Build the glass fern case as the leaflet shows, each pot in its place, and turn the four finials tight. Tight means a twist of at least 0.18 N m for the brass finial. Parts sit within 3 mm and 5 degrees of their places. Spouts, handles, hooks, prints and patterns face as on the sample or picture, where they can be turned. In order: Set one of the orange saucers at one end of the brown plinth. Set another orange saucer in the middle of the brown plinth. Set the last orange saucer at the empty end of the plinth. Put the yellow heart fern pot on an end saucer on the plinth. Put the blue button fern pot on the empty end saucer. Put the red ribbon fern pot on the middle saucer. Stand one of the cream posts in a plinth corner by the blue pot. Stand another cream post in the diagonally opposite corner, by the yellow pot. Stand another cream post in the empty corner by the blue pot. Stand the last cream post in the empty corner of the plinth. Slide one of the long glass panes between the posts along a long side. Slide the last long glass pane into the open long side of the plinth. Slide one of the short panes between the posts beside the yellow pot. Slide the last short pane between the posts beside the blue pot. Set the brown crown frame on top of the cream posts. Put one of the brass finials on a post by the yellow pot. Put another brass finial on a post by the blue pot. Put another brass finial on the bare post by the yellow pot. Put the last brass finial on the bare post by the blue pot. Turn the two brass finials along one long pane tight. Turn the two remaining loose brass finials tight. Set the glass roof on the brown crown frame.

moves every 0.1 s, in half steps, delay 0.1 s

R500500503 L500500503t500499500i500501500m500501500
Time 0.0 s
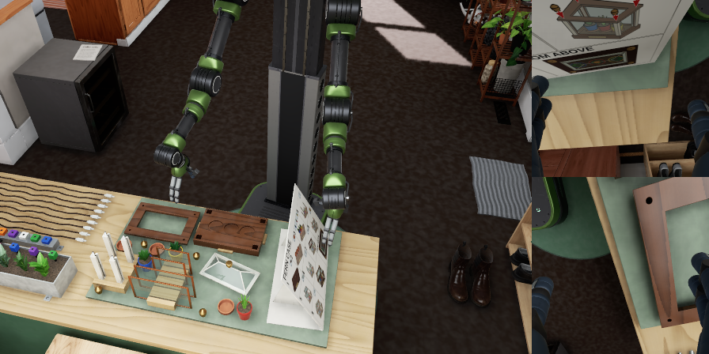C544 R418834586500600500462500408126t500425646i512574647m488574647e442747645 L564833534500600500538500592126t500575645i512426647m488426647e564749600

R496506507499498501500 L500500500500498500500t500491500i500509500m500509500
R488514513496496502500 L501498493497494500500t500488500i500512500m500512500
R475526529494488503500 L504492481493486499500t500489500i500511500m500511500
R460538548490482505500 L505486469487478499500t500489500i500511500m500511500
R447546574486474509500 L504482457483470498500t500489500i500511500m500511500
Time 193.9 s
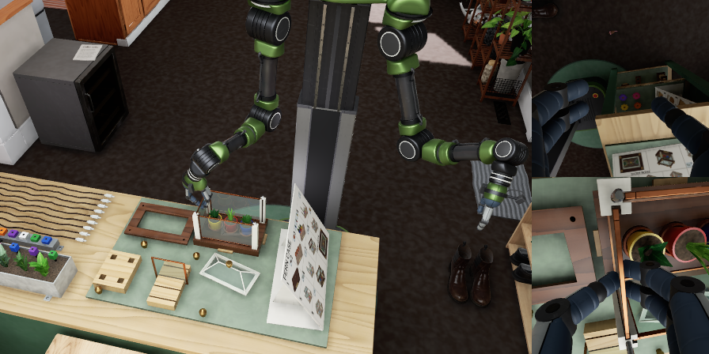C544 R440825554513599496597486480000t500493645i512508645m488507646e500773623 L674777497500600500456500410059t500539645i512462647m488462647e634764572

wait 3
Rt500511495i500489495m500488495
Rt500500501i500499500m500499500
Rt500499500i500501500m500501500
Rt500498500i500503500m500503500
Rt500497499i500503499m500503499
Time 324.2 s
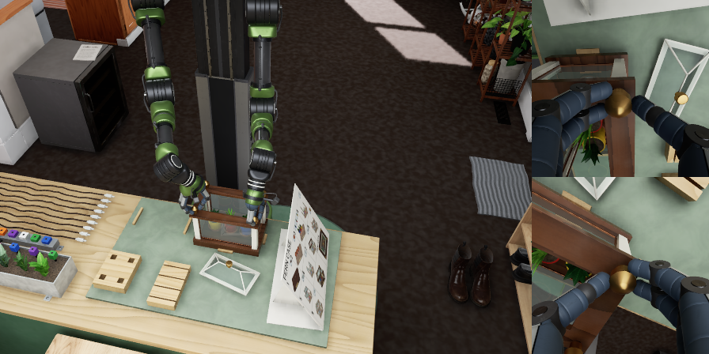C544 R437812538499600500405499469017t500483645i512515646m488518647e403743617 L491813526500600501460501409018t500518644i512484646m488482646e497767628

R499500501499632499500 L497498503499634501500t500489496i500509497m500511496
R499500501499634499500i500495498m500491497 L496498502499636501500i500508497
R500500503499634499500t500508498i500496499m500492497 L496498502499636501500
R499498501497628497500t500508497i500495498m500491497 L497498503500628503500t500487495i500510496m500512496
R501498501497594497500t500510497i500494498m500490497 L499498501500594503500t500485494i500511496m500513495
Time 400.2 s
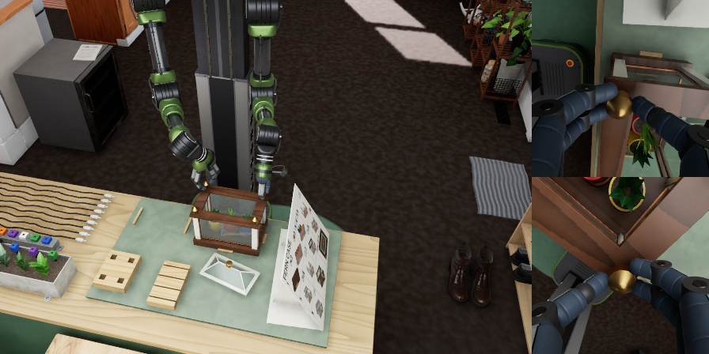C544 R444813571500600500417500444019t500481645i512517646m488517646e402763643 L499813558500600500481500402015t500518643i512489645m488483646e496773661

R499500501500618500500t500510496i500492497m500491497 L496500504500618500500t500487496i500510497
R499500501499634499500t500512495i500491497m500490496 L496498504499636501500
R499500501499640499500i500491497m500489497 L497500503497642503500m500513495
R500498500499634499500t500510496i500492497m500491497 L497500503497636503500t500490497i500507497m500509497
R500498500497598497500t500503499i500498499m500497499 L497500503499598501500t500496499i500502499m500503499
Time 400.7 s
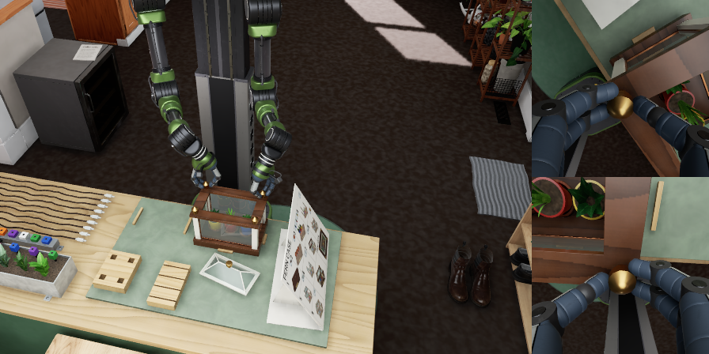C544 R444813571499600500401499515017t500482644i512516646m488516646e399767655 L499813559501600501420501441015t500519644i512490645m488484646e498772653

R499498501497548497500t500499500i500501500m500501500 L497500503499548501500t500500499i500499500m500499500
R500498503499478499500t500498500i500502500m500502500 L499500504501478501500t500502500i500498500m500498500
R499500504500420500500t500498500i500502500m500502500 L499500504501422501500i500498500m500498500
R499500504500382500500 L500500503501382499500
R499502504499366499500 L499500501500364500500
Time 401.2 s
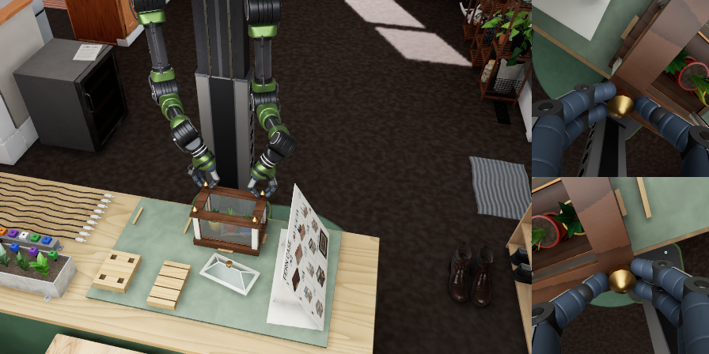C544 R444813571499600500408499538022t500480644i512519646m488519646e398769658 L499813559500600500407500462020t500522644i512487645m488482646e498772649

R500500503500360497500 L500500500499358499500
R500500503500366497500t500502501i500497501m500497500 L499500499496362499500t500503502i500498501m500503501
R500498503501402499500 L500498497494400500500t500497500i500502500m500503500
Rt500503501 L499498499494444500500t500486495i500510496m500511496
R500500503501478499500t500503499i500497499m500497499 Lt500476489i500518492m500518492
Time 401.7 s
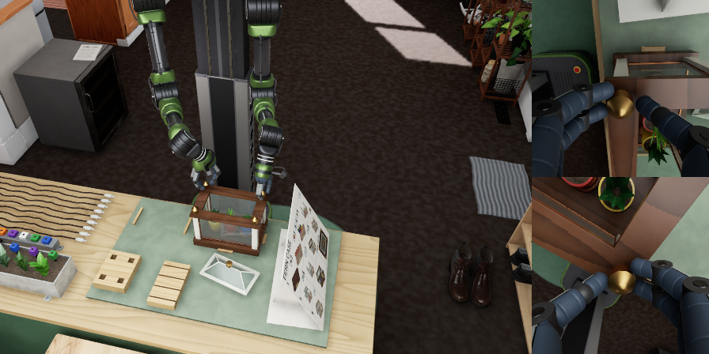C544 R444813571500600499412499452021t500480645i512518647m488518646e402763645 L499813559500600502473501404022t500523645i512486646m488482647e496773660

R500500503501502499500t500513494i500490495m500490496 L499500501499502499500t500478490i500517492m500518492
R499500501500542500500t500518491i500485493m500485494 L497498503499542499500i500517493m500518492
R499500501500586500500t500515493i500488495m500488495 L497498503500586500500t500481492i500516494m500518493
R499500501500618500500t500515494i500487495m500486495 L497498503500618500500i500515494
R499500501499634499500t500516494 L497498503499636501500m500517494
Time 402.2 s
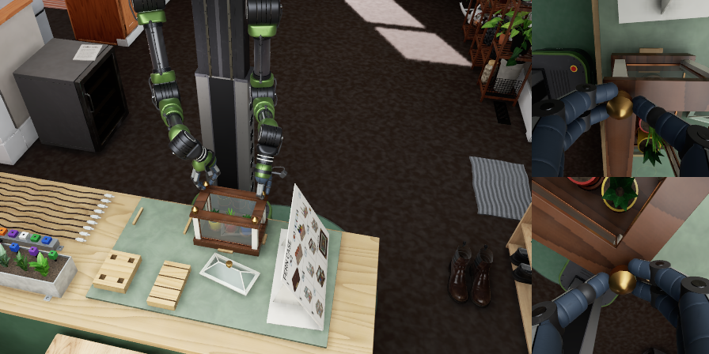C544 R444813571499600500408499460016t500483644i512516646m488517646e401764646 L499813559500600501464501407015t500518643i512489645m488484646e496773660

R499498501499640499500i500486495m500485495 L496498502497642503500t500482493i500514494m500516494
R499498501499634499500t500513495i500489496m500489496 L497498503497636503500t500487495i500510496m500512496
R500498500497596497500t500504499i500497499m500496499 L497498503497598503500t500495499i500504499m500504499
R501498501497546497500t500499500i500501500m500501500 L497498503499548501500t500501500i500499500m500499500
R500498503499478499500t500498500i500502500m500502500 L499498504500478500500t500501500i500498500m500498500
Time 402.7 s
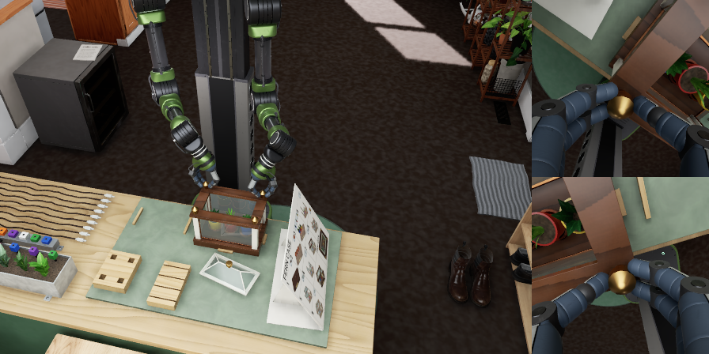C544 R444813570500600500414499550018t500482644i512516646m488517646e398769660 L499813559500600500403500474017t500520644i512489646m488484646e499772647

R499500504500422500500i500502500m500502500 L500500503500422500500t500501499m500498499
R499500504500384500500 L500500503500382500500
R499502504499366499500 L499500501500364500500i500499500m500499500
R500500503500360497500 L500500500499358501500
R500500503500364497500t500497501i500497500m500497500 L499500499497364500500t500504502i500498501m500502501
